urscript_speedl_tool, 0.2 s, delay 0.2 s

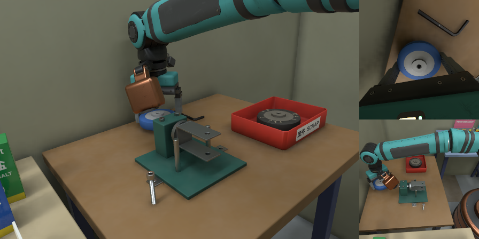R -73 277 673, 0 100 0, 98 0 -22, 99. Camera 296, -2 39 92, 100 6 0

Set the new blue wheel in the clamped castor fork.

speedl(in_tool([-0.052, 0.054, -0.147, 0.02, -0.04, 0.56]), a=5)
rq_move(49)
